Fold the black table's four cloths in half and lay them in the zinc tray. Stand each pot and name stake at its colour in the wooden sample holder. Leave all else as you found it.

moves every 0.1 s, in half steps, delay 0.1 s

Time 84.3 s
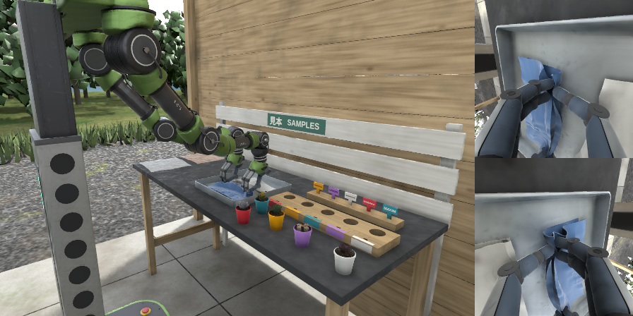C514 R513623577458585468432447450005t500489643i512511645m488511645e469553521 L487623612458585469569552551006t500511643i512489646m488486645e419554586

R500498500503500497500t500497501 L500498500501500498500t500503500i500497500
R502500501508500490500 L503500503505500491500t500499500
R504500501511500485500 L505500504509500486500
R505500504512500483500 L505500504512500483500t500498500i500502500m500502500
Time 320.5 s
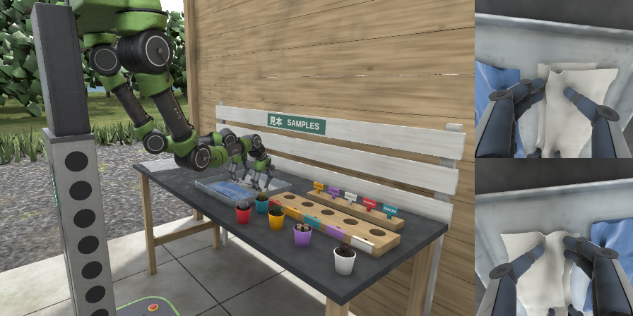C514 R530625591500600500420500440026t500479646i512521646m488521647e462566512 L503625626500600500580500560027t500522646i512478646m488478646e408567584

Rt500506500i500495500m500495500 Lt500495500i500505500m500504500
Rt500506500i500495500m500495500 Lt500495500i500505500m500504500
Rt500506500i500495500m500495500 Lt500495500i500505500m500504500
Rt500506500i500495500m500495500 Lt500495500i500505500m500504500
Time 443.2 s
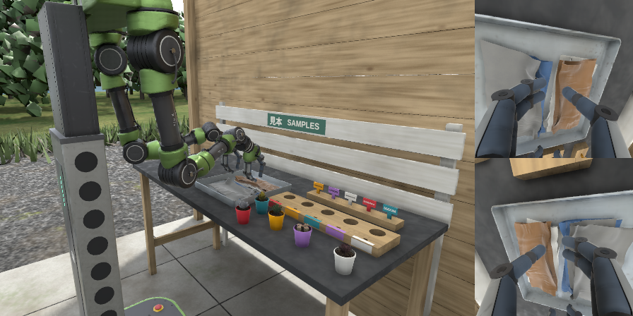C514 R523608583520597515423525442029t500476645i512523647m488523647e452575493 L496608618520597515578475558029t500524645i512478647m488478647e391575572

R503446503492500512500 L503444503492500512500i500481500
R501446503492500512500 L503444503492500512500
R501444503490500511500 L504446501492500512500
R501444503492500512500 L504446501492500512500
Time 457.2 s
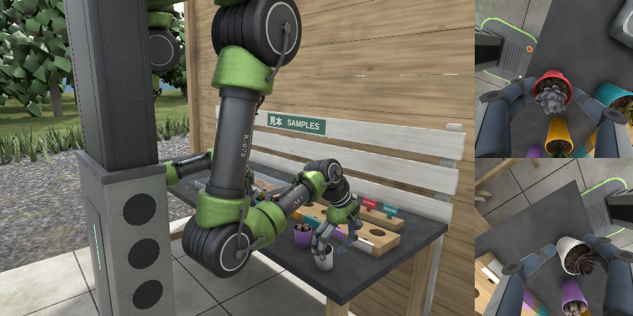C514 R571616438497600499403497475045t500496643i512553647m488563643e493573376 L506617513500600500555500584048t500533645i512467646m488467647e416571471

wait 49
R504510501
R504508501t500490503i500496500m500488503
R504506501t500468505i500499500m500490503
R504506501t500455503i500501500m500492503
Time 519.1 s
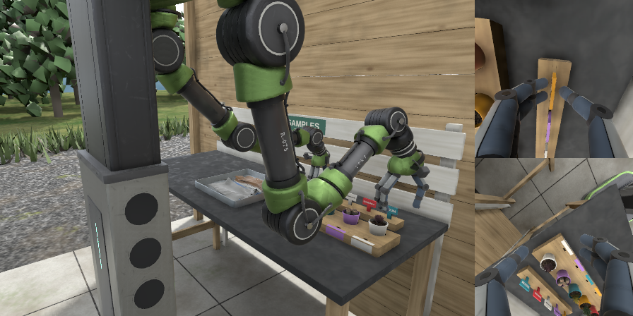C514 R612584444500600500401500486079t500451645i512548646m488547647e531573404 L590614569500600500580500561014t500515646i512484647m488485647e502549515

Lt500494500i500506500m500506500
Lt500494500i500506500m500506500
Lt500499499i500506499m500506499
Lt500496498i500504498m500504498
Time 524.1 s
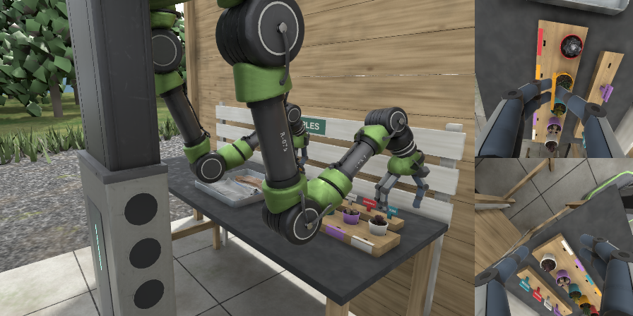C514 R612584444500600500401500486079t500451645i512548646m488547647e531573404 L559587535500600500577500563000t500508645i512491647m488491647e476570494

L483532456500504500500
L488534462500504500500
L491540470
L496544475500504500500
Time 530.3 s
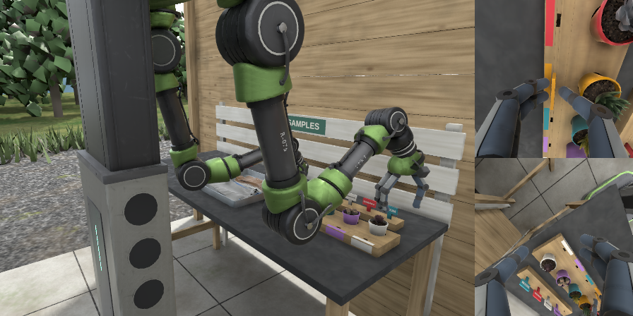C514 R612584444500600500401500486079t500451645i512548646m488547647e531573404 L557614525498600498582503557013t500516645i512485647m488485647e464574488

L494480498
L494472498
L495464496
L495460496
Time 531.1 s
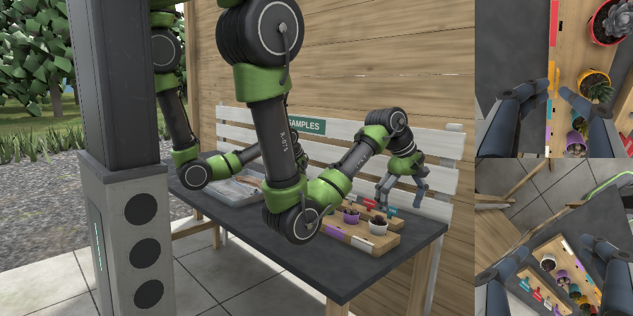C514 R612584444500600500401500486079t500451645i512548646m488547647e531573404 L556606524497600497582504557014t500516646i512485647m488485647e465574488

hold
hold
hold
L498484499501498498500t500506500i500494500m500494500
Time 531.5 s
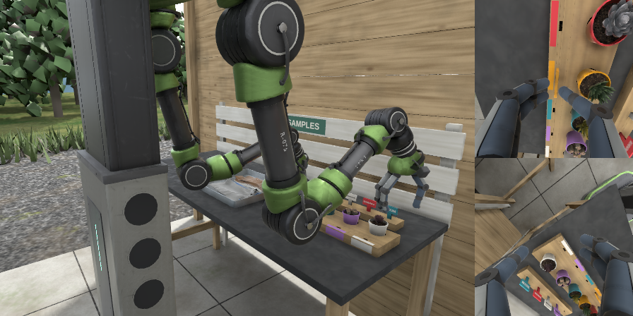C514 R612584444500600500401500486079t500451645i512548646m488547647e531573404 L556606524497600497582504557014t500516646i512485647m488485647e465574488

L499470502
L503458503503496497500
L508454507
L519456513503496497500
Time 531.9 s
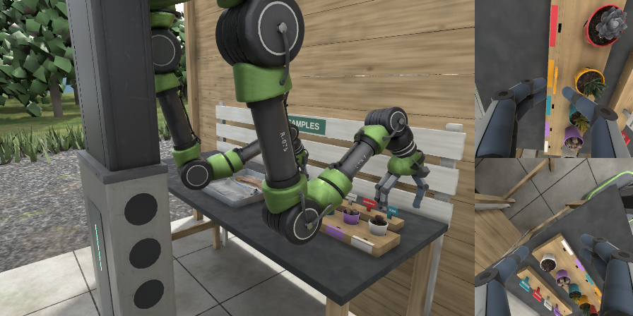C514 R612584444500600500401500486079t500451645i512548646m488547647e531573404 L557601525498600498581502559025t500522646i512480647m488480647e466573488

L531458519
L540464526
L545468530501498498500
L550480534
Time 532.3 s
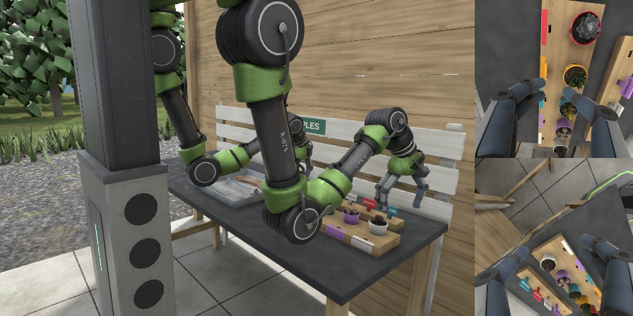C514 R612584444500600500401500486079t500451645i512548646m488547647e531573404 L562594528499600499580501560025t500522646i512479647m488479647e472572491

L554488535
L557496536
L559498539
L560498540
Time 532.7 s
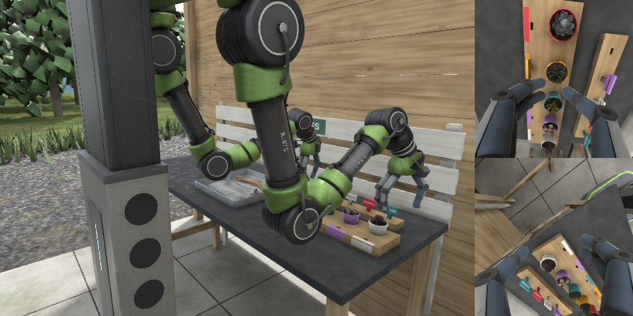C514 R612584444500600500401500486079t500451645i512548646m488547647e531573404 L572593534499600499580501560025t500522646i512479647m488479647e481568495

L560498540
L560498540
L559498539
L557502538
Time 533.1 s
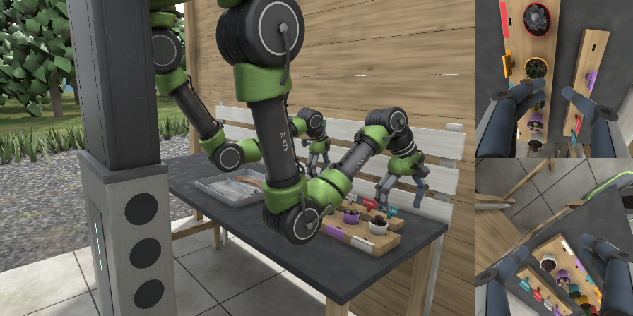C514 R612584444500600500401500486079t500451645i512548646m488547647e531573404 L582593541499600499580501560025t500522646i512479647m488479647e490562499

L555510536
L553518535
L550522532
L547524531
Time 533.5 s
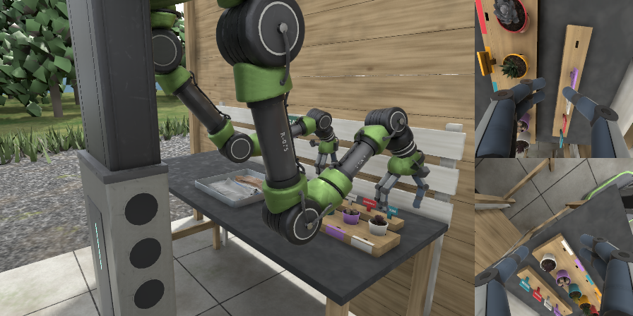C514 R612584444500600500401500486079t500451645i512548646m488547647e531573404 L592595548499600499580501560025t500522646i512479647m488479647e499556504

L543524528
L534530524
L526536517
L515540511
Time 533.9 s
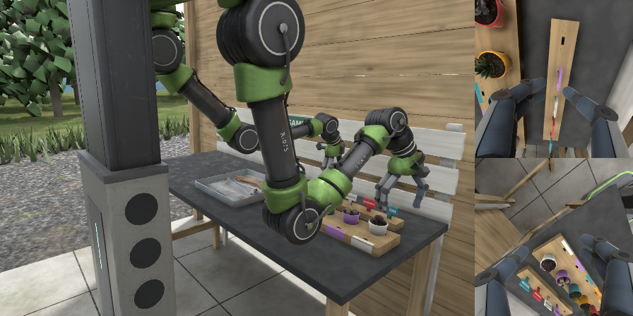C514 R612584444500600500401500486079t500451645i512548646m488547647e531573404 L600600552499600499580501560025t500522646i512479647m488479647e506549507

L510536508
L503526503
hold
hold
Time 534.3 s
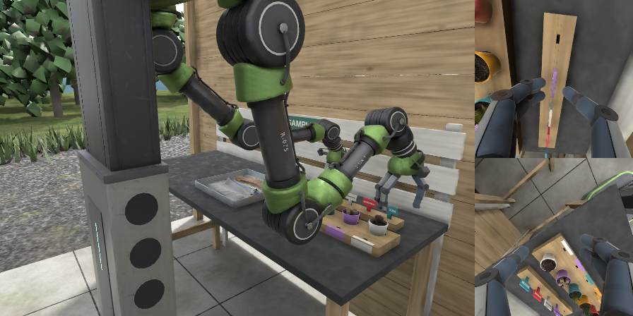C514 R612584444500600500401500486079t500451645i512548646m488547647e531573404 L602606554500600499580501560025t500522646i512479647m488479647e508546509

hold
hold
L498502499
L500508500503502499500
L500512500
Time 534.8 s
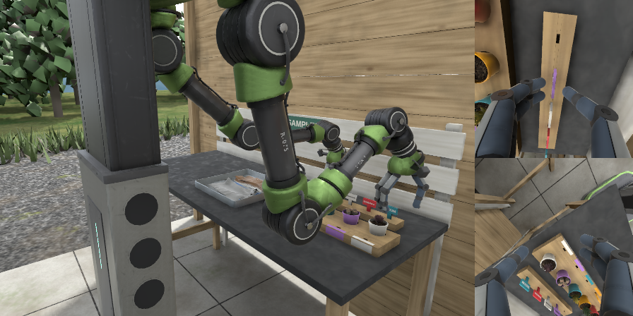C514 R612584444500600500401500486079t500451645i512548646m488547647e531573404 L602607554500600500580500560025t500522646i512479647m488479647e508546509

L501516498
L499518497
L498518499
L498518499
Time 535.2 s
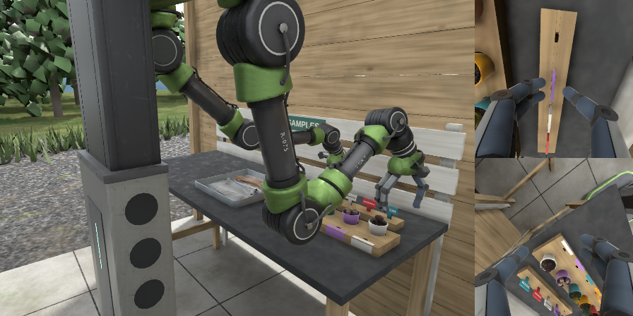C514 R612584444500600500401500486079t500451645i512548646m488547647e531573404 L602610553500600501580500560025t500522646i512479647m488479647e508546508

L498518499
L496516499
L496512499
L496508499
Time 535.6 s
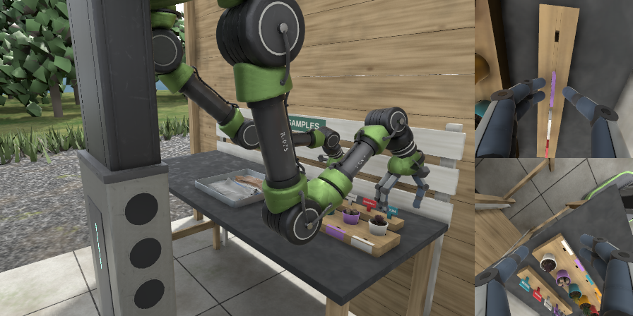C514 R612584444500600500401500486079t500451645i512548646m488547647e531573404 L602613553500600501580500560025t500522646i512479647m488479647e509546509

hold
hold
hold
Lt500496500i500505500m500505500
Lt500495500m500506500
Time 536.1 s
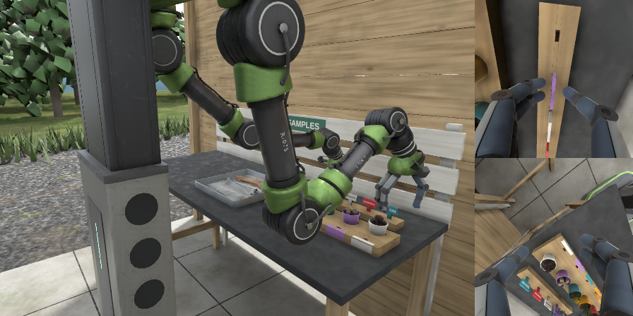C514 R612584444500600500401500486079t500451645i512548646m488547647e531573404 L602614553500600501580499560025t500522646i512479647m488480647e509546509

Lt500495500i500506500m500506500
Lt500495500i500506500m500506500
Lt500495500i500506500m500506500
Lt500495500i500506500m500506500
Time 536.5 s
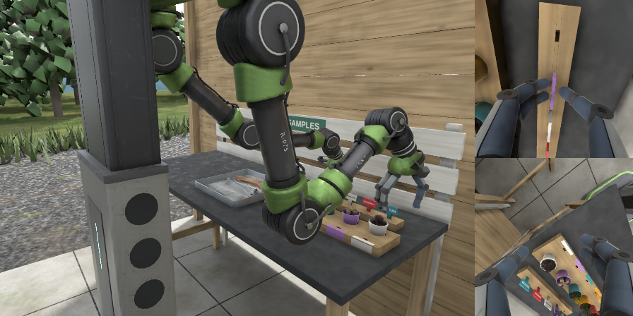C514 R612584444500600500401500486079t500451645i512548646m488547647e531573404 L602614553500600501580499560012t500516646i512486647m488487647e509546509

Lt500495500i500506500m500506500
Lt500495500i500506500m500506500
Lt500495500i500506500
Lt500496498i500504498m500504498
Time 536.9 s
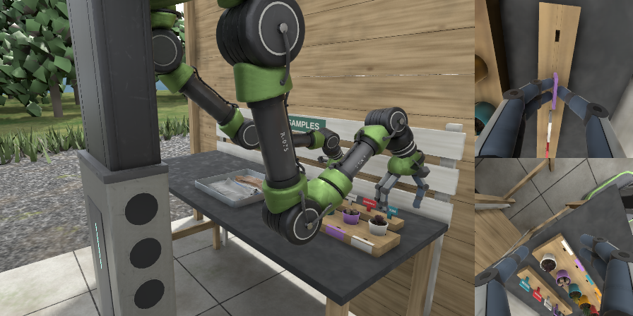C514 R612584444500600500401500486079t500451645i512548646m488547647e531573404 L602614553500600501580499560002t500511646i512492648m488492648e509546509

Lt500491495i500507496m500508496
Lt500487493i500510494m500511494
Li500509495m500510495
Lt500487494i500510496m500511495
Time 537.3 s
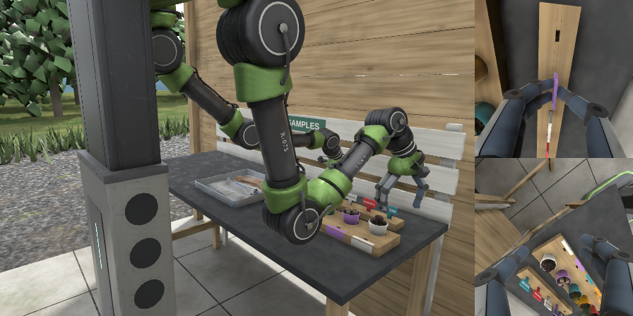C514 R612584444500600500401500486079t500451645i512548646m488547647e531573404 L602614553500600501580500560000t500510645i512493646m488493647e509546509

hold
hold
L497492501
L497488501
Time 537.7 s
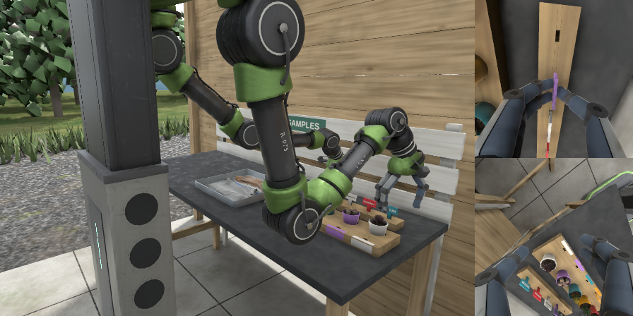C514 R612584444500600500401500486079t500451645i512548646m488547647e531573404 L602614553500600501580500560000t500510645i512493647m488493647e509546509

L498482499
L498480499
L498476499
L498472499
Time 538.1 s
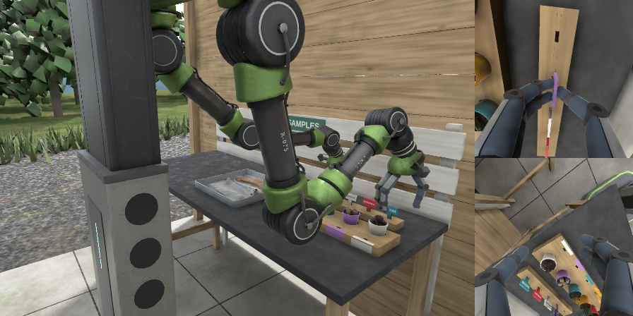C514 R612584444500600500401500486079t500451645i512548646m488547647e531573404 L602611553500600501580499560000t500510645i512493647m488493647e509546508

L498468499
L498466499
L497462497
L495458496500498500500
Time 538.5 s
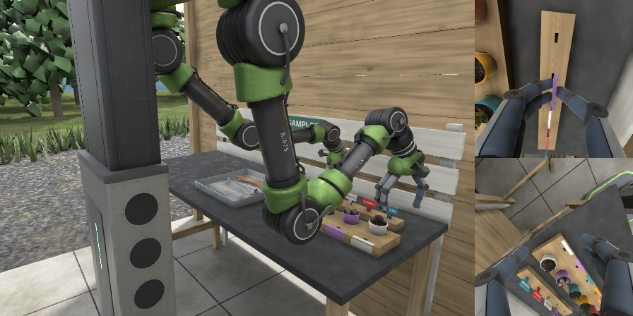C514 R612584444500600500401500486079t500451645i512548646m488547647e531573404 L602606554500600501580499560000t500510645i512492647m488493647e508546508

L496454494
L496452492
L495454484
L492456474
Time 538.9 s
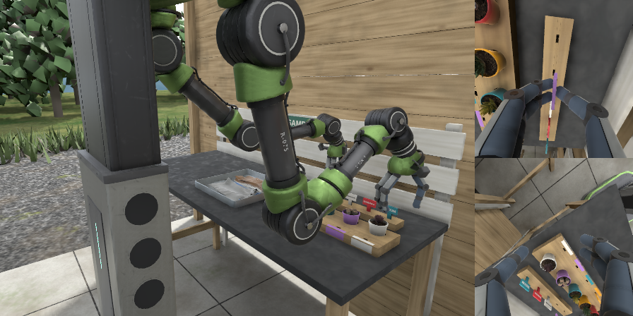C514 R612584444500600500401500486079t500451645i512548646m488547647e531573404 L602599553500600501580499560000t500510645i512492647m488493647e508547508

L490456467
L488456462
L487458458
L489464452
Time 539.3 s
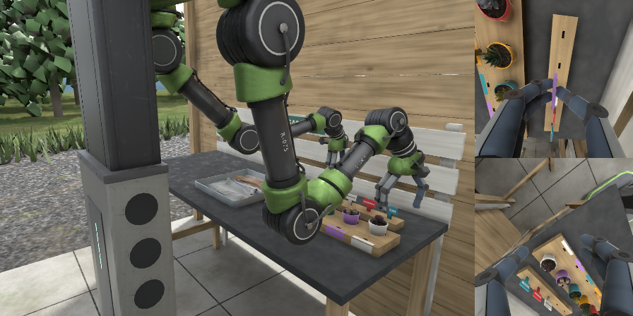C514 R612584444500600500401500486079t500451645i512548646m488547647e531573404 L601591547500600501580499560000t500510645i512492647m488493647e507549505

L487472445
L487480440
L485484438
L484486435
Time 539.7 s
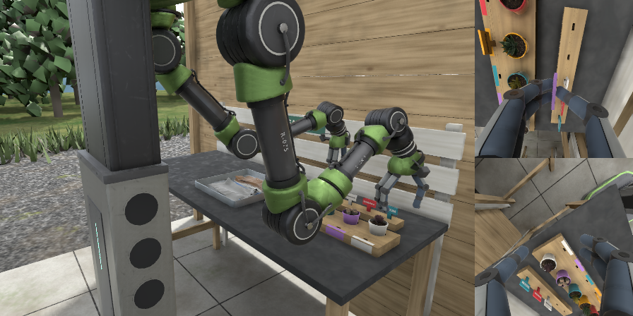C514 R612584444500600500401500486079t500451645i512548646m488547647e531573404 L599587538500600501580499560000t500510645i512492647m488493647e505552501

L485488433
L485488432
L483494431
L483496433
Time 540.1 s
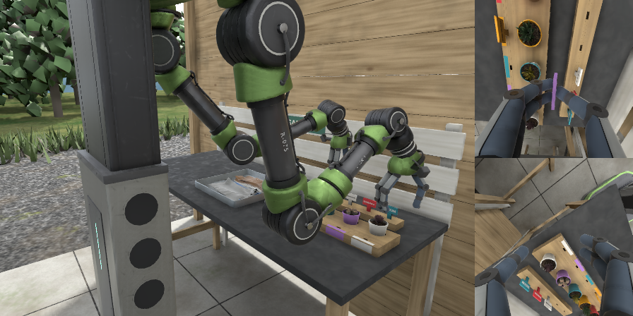C514 R612584444500600500401500486079t500451645i512548646m488547647e531573404 L597585526500600501580499560000t500510645i512492647m488493647e502555496

L482500430
L483500433
L481500432t500489495i500511495
L483500433
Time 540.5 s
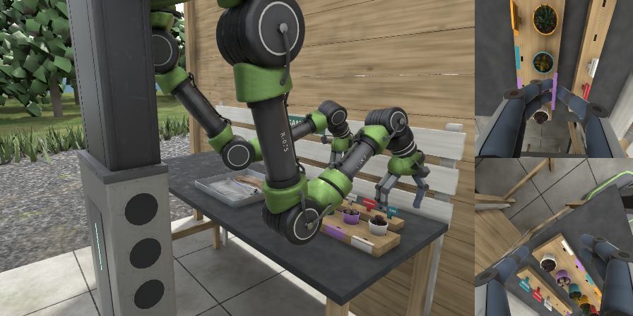C514 R612584444500600500401500486079t500451645i512548646m488547647e531573404 L594585515500600501580499560000t500510645i512492647m488493647e500558491

L483498433
L483502433
L482506435497500501500
L481514439
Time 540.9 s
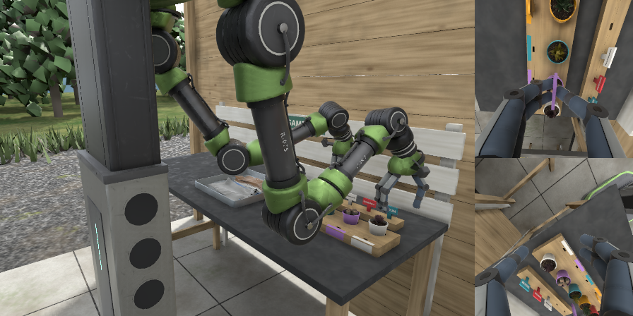C514 R612584444500600500401500486079t500451645i512548646m488547647e531573404 L592585503500600501580499560000t500510645i512493647m488493647e497560486

L481520443
L481524445
L482526447
L483530452
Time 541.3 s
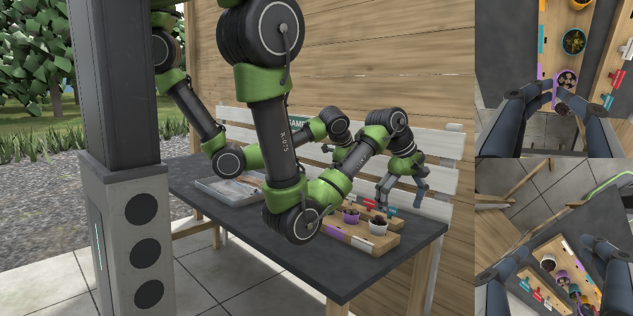C514 R612584444500600500401500486079t500451645i512548646m488547647e531573404 L589589493500600500580500560000t500510645i512493647m488493647e494562482

L485536463
L488542473
L489546482
L492546487
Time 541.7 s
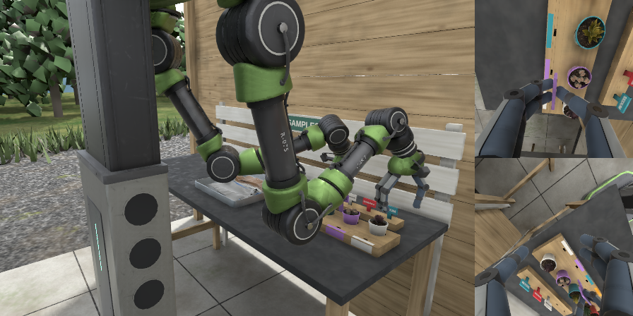C514 R612584443500600500401500486079t500451645i512548646m488547647e531573404 L587595487500600500580500560000t500510645i512493647m488493647e491564480

L494542492501500498500
L495540496
L496528499
hold
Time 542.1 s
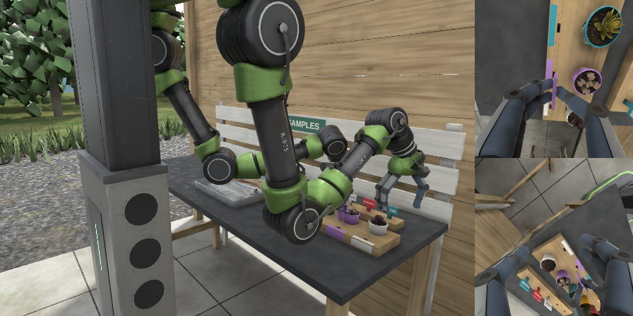C514 R612584444500600500401500486079t500451645i512548646m488547647e531573404 L586603486500600500580500560000t500510645i512493647m488493647e488566479

hold
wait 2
L498502499499500502500
L498506499497502503500
L498510499496504505500
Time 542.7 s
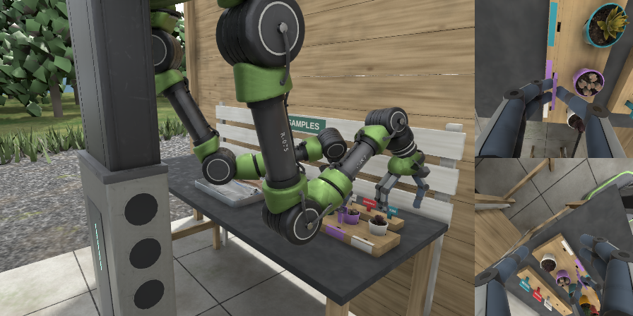C514 R612584444500600500401500486079t500451645i512548646m488547647e531573404 L586604486500600500580500560000t500510645i512493647m488493647e487566479

L497512501496504505500
L497512501496504505500
L498510499
L498506499497502503500
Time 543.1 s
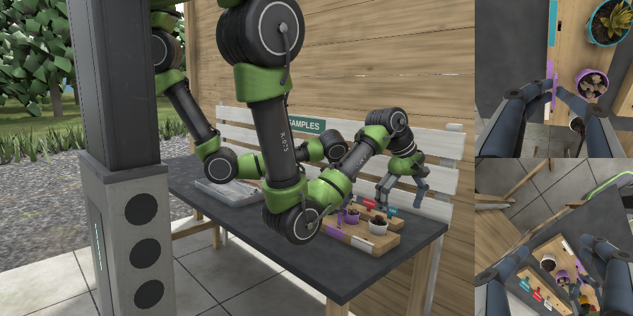C514 R612584444500600500401500486079t500451645i512548646m488547647e531573404 L586606486497600498581504559000t500510645i512493647m488493647e489565479

hold
hold
hold
hold
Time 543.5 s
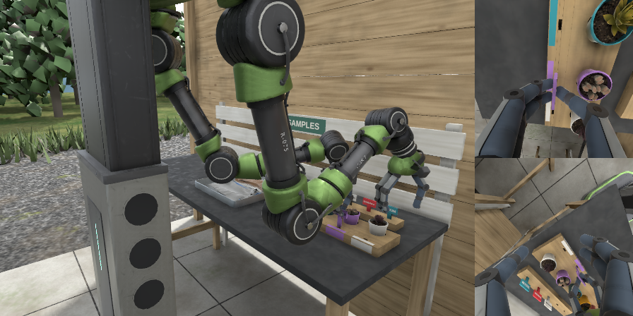C514 R612584444500600500401500486079t500451645i512548646m488547647e531573404 L586607486495600497581506558000t500510645i512493647m488493647e489565480

L496500499
hold
L496504499
L496504501
L497506501
L497506501
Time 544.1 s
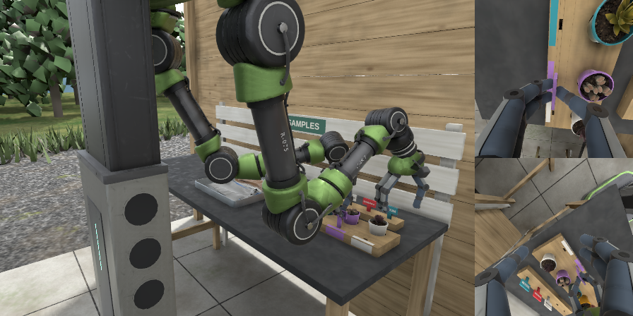C514 R612584444500600500401500486079t500451645i512548646m488547647e531573404 L586608485495600497581506558000t500510645i512493647m488493647e489565480

L498506499
L498508499
L498508499
L497508501
